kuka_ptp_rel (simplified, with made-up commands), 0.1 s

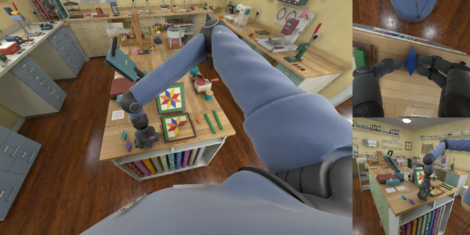R joints 94 9 -114 123 -69 -10 103, 487 79 13, 1 0 -100, -15 99 0, 29, tips 0 -26 159, 15 25 161, -15 25 160. Torso joints 766. Base. Head -12 52. Camera 130 -19 714, 59 -13 -80, -22 -98 0

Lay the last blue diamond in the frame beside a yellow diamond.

GRIP(18.3)
SET_thumb({thumb_x 0.0, thumb_y 1.0, thumb_z 0.0})
SET_index({index_x 0.0, index_y -1.0, index_z 0.0})
SET_middle({middle_x 0.0, middle_y -1.0, middle_z 0.0})
